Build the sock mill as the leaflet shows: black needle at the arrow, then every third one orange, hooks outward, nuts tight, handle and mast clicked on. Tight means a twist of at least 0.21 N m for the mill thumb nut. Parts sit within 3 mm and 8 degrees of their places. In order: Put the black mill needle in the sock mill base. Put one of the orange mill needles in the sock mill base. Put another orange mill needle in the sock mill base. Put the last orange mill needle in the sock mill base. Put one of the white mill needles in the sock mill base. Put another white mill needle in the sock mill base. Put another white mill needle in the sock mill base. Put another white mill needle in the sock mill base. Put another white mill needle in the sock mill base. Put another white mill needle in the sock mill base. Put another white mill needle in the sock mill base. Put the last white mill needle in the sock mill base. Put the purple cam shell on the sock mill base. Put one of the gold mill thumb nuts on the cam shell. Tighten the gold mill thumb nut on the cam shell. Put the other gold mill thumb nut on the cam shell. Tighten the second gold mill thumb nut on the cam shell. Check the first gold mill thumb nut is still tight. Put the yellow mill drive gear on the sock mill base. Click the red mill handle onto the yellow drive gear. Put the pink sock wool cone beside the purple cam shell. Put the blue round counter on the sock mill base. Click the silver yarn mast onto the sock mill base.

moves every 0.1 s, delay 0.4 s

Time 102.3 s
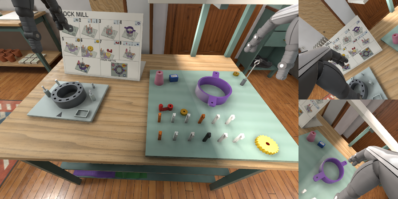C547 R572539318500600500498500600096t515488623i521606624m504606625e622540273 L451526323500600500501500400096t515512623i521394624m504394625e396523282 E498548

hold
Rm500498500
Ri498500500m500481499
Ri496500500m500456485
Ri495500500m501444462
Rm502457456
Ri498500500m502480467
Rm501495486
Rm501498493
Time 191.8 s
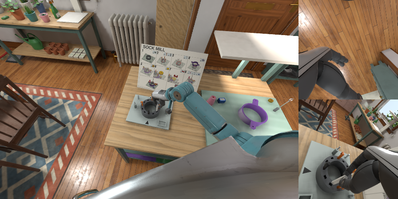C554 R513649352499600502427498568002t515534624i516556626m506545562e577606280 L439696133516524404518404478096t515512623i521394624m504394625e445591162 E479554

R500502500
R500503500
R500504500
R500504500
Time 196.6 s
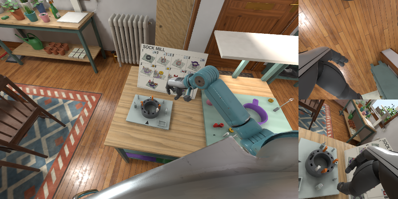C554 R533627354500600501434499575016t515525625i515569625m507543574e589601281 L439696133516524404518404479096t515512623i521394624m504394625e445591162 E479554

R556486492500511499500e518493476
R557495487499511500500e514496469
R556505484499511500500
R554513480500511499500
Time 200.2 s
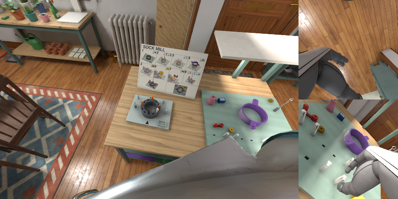C554 R653664293500600500511500599016t515525625i515569625m507543574e598594230 L439696133516524404518404478096t515512623i521394624m504394625e445591162 E479554

hold
Ri500496500
Rt500505500i500496500
Rt500505500i500496500
Ri500496500
Rt500505500i501495500
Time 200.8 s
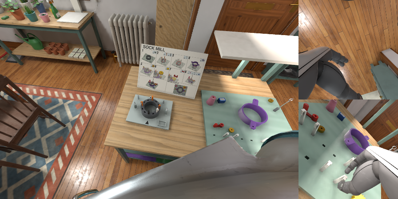C554 R653664293501600500511500599011t515529625i515566625m507543574e598594230 L439696133516524404518404479096t515512623i521394624m504394625e445591162 E479554

Rt500505500i501495500
Rt500501500i500499500
Rt500505498i500495498m500500499
Rt501510496i501490496m500500497
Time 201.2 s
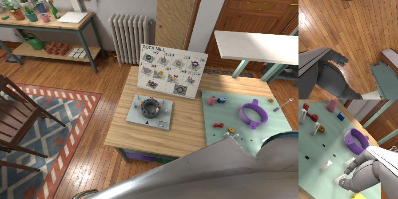C554 R653664293501600500511500599003t515535625i515562625m507543574e598594230 L439696133516524404518404479096t515512623i521394624m504394625e445591162 E479554

Rt501513495i502488496
Rm500500497
Rt501513496i502488496m500500497
Rm500500497
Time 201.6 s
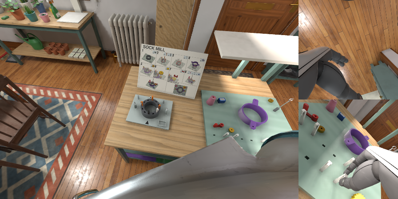C554 R653664293501600500511500599001t515536625i515560626m507543574e598594230 L439696133516524404518404478096t515512623i521394624m504394625e445591162 E479554

Rm500500497
hold
R500494500m500500497
R499483500
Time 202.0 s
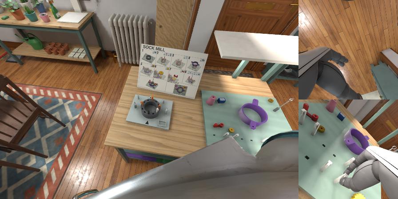C554 R653664293501600500511500599000t515537624i516560625m507544570e598594230 L439696133516524404518404478096t515512623i521394624m504394625e445591162 E479554

R496469501
R492457503500498500500m500500497
R483452509500494501500e501490485
R471454516500490501500
R460460521500486500500m500501498
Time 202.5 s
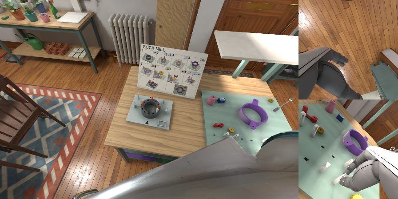C554 R653661293501600500511500599000t515537624i516560625m507544566e598593228 L439696133516524404518404479096t515512623i521394624m504394625e445591162 E479554

R453468525500482501500
R449475527500479501500
R447481529501477501500
R446485530501475501500
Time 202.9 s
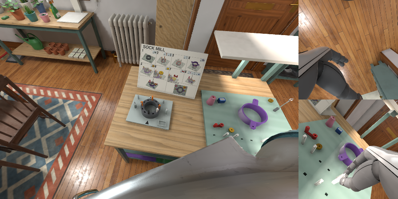C554 R646641297501600500503500600000t515537624i516560625m507544564e598589222 L439696133516524404518404479096t515512623i521394624m504394625e445591162 E479554

R445488530501474501500
R445490530500474501500
R445492530500474502500
R445492530501474502500
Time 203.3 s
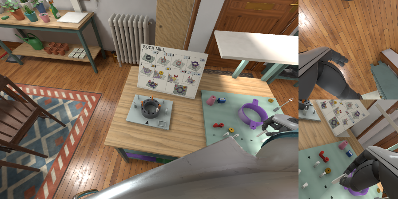C554 R624630308501600500474500597000t515537624i516560625m507545562e601587222 L439696133516524404518404479096t515512623i521394624m504394625e445591162 E479554

R444492530501474501500
R444492530500474501500
R445492530500475501500e508500557
R445492530501475501500e503499561
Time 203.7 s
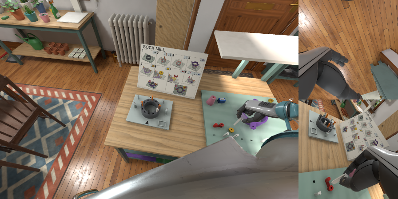C554 R600625321500600500440500580000t515537624i516560625m507545562e608588234 L439696133516524404518404479096t515512623i521394624m504394625e445591162 E479554

R445491531501474502500e497496565
R445492530500474502500e489495567
R445493531500475501500e478498566
R445496531501475501500e466502563
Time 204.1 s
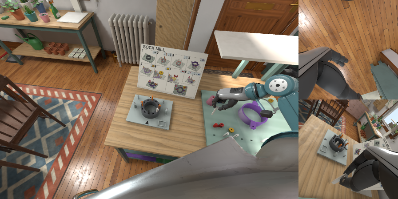C554 R576622333499600500414499551000t515537624i516560625m507545562e613588255 L439696133516524404518404479096t515512623i521394624m504394625e445591162 E479554

R444499531501476502500e455503558
R444505530500479502500e447503551
R445512530500481501500
R451523526501485500500
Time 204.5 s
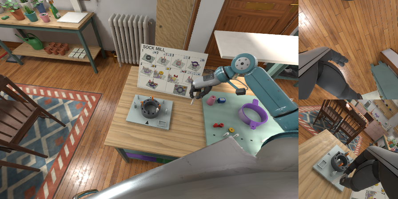C554 R553619346498600499401498515000t515537624i516560625m507545562e609586284 L439696133516524404518404479096t515512623i521394624m504394625e445591162 E479554

R459535521501489500500
R472543515501493501500
R486546508501496501500
R496543502
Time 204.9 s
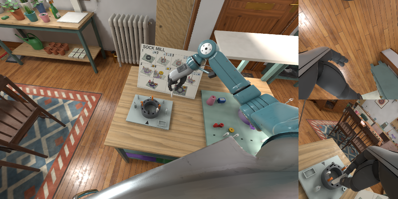C554 R529621358497600498402496483000t515537624i516560625m507545562e587587306 L439696133516524404518404479096t515512623i521394624m504394625e445591162 E479554

R500535500501500500500
R501522500
R500509500
hold
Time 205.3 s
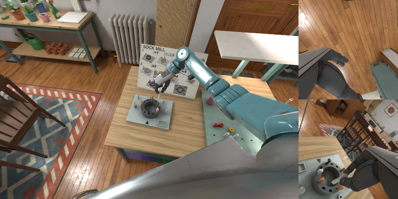C554 R516638365496600498405496470000t515537624i516560625m507545562e570586313 L439696133516524404518404479096t515512623i521394624m504394625e446591162 E479554

R500500500t502512496
hold
R501501500
R502502500500500501500
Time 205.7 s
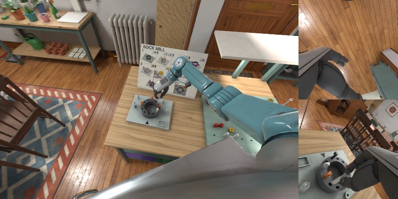C554 R516648365496600498405496470000t515537624i516560625m507545562e566588313 L439696133516524404518404478096t515512623i521394624m504394625e445591162 E479554

R503503500500501502500
R502503500500501502500
R502503500
R501504500
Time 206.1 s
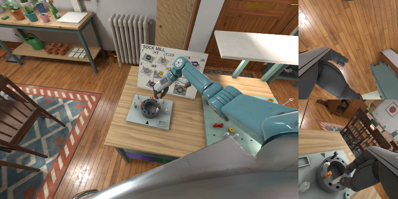C554 R516648365496600499405496470000t516537624i516560625m507545562e566588313 L439696133516524404518404479096t515512623i521394624m504394625e445591162 E479554

R500504500
R499503500
R500502500
R500503500
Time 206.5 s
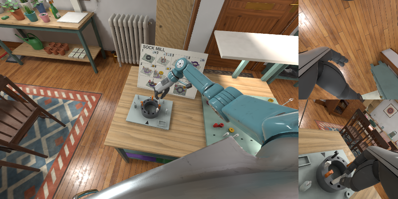C554 R517649365494600499405494471000t516537624i516560625m507545562e567588312 L439696133516524404518404478096t515512623i521394624m504394625e445591162 E479554

R500503500
R500503500
R500504500
R500505500
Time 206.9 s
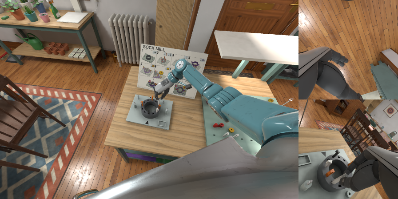C554 R517651365494600499405494471000t516537624i516560625m507545562e566588313 L439696133516524404518404478096t515512623i521394624m504394625e445591162 E479554

R500506500
R499506500
R499506500
R500506500
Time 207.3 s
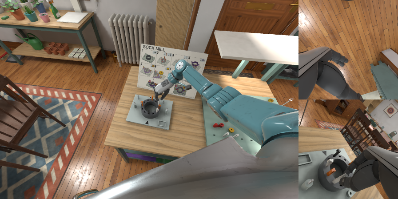C554 R517652365494600499405494471000t516537624i516560625m507545562e565588313 L439696133516524404518404478096t515512623i521394624m504394625e445591162 E479554

R501505500
R500505500
R500505500
R500506500
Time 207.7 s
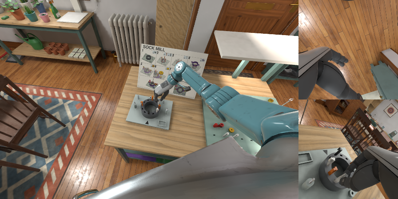C554 R517655365494600499405494471000t516537624i516560625m507545562e564588313 L439696133516524404518404478096t515512623i521394624m504394625e445591162 E479554

R500504500
hold
R500501500
hold
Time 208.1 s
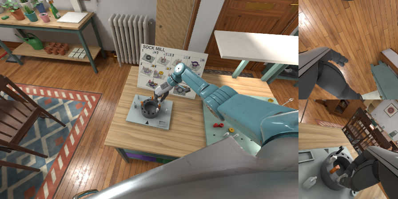C554 R517657365494600499405494471000t516537624i516560625m507545562e562588313 L439696133516524404518404479096t515512623i521394624m504394625e445591162 E479554

hold
Rt501506498i501494498
Rt499500500i500500501
Rt500499500i500501500
Rt500498500i500502500
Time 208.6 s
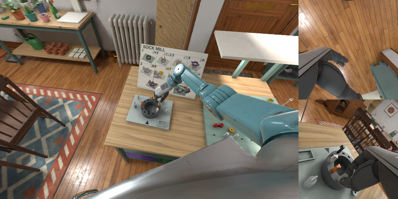C554 R517658365494600499405494471000t516537624i516559625m507545562e562588314 L439696133516524404518404478096t515512623i521394624m504394625e445591162 E479554

Rt500498500i500502499
Rt500497500i499503500
Rt500491500i499508500m500499504
Ri500506500
Rt500493500i500503500m499499508
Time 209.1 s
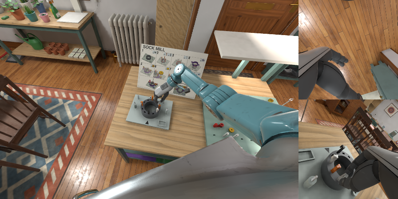C554 R517658365494600499405494471003t515535624i516561626m507545562e562588314 L439696133516524404518404478096t515512623i521394624m504394625e445591162 E479554

hold
Rm500500503
Rm500500502
Rm500500502
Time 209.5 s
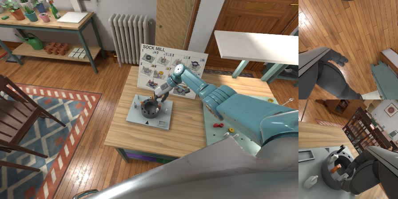C554 R517658365494600499405494471012t515528624i515568625m507544565e562588314 L439696133516524404518404478096t515512623i521394624m504394625e445591162 E479554

hold
Rm500500502
Rm500500502
Rm500500502
R500494500
R500485500
R504477498
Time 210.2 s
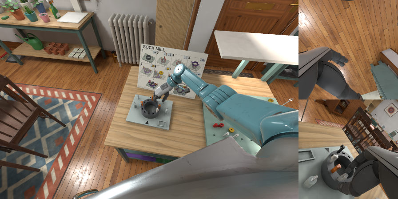C554 R517658365494600499405494471015t515525624i515568625m506543572e562588314 L439696133516524404518404479096t515512623i521394624m504394625e445591162 E479554

R510473495500499500500
R521473488500496500500
R534476481500491500500
R545481476499486500500
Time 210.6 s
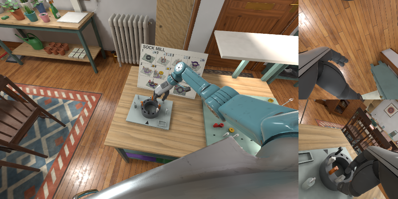C554 R517654365494600499405494471015t515525624i515568625m506543574e564588313 L439696133516524404518404479096t515512623i521394624m504394625e446591162 E479554

R549485473499482500500
R550490472500479499500
R551495472500478499500
R551499472500477499500
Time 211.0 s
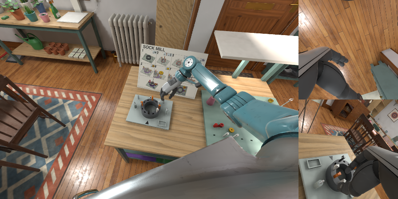C554 R528643359495600499408495462015t515525624i515568625m506543574e576590308 L439696133516524404518404478096t515512623i521394624m504394625e446591162 E479554

R551503471500477499500
R551508472500477499500e531483488
R551511472500477499500e531479489
R551513472500478499500
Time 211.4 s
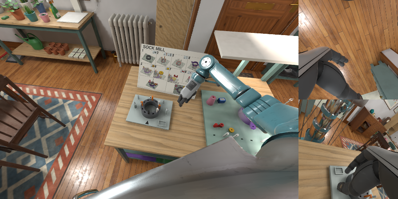C554 R550639347496600499423496436015t515525624i515568625m506543574e592587303 L439696133516524404518404478096t515512623i521394624m504394625e446591162 E479554

R549515472500478499500
R548517473500479499500
R548518473501480499500
R545518475501484499500
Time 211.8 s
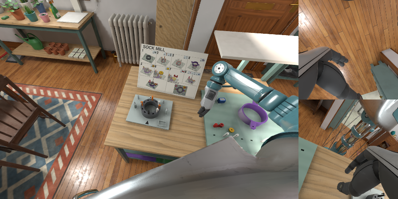C554 R572643335498600499449498414015t515525624i515568625m506543574e606580297 L439696133516524404518404478096t515512623i521394624m504394625e445591162 E479554

R539516478500489499500
R531514483500493500500
R524511487500496500500
R516506492
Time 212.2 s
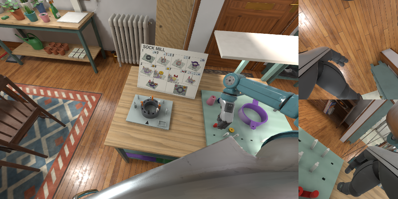C554 R593650323499600500477500403015t515525624i515568625m506543574e615573290 L439696133516524404518404478096t515512623i521394624m504394625e446591162 E479554

R507503496
hold
R499500500
hold
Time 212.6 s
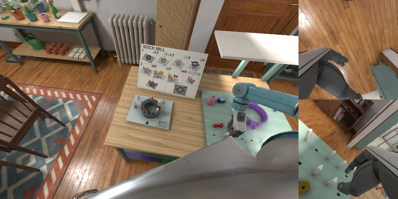C554 R605656317500600500486500401015t515525624i515568625m506543574e619569286 L439696133516524404518404478096t515512623i521394624m504394625e445591162 E479554

hold
R500506501500502500500
R500512502500503500500
R500514502500503500500
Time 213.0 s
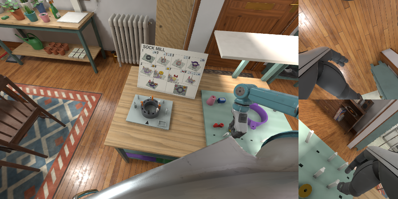C554 R606656316500600500486500401015t515525624i515568625m506543574e620569286 L439696133516524404518404479096t515512623i521394624m504394625e446591162 E479554

R500513501
R500512500
R500509500
hold
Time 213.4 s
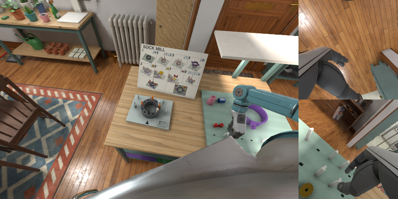C554 R606659317500600500483500401015t515525624i515568625m506543574e619571286 L439696133516524404518404478096t515512623i521394624m504394625e445591162 E479554

hold
hold
R501500501501498499500
R502500501501497499500
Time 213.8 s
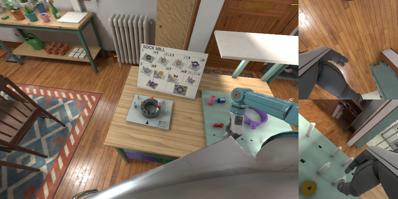C554 R606664317500600500482500402015t515525624i515568625m506543574e616575286 L439696133516524404518404478096t515512623i521394624m504394625e445591162 E479554

hold
R501499500500499500500
hold
hold
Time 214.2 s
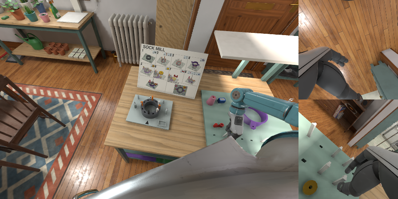C554 R606664317500600501484501401015t515525624i515568625m506543574e616575286 L439696133516524404518404479096t515512623i521394624m504394625e445591162 E479554

Rt500503500i500497500
Rt500505500i500495500
Rt500505500i500495500
Rt500505500i500494500
Rt500504500i501494500
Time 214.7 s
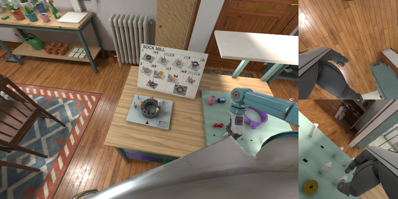C554 R607664317501600501485501401015t515525624i515568625m506543574e616575286 L439696133516524404518404479096t515512623i521394624m504394625e445591162 E479554

Rt500504500i501494500
Rt500505500i501494500
Rt500505500i501494500
Rt500503499i500496499
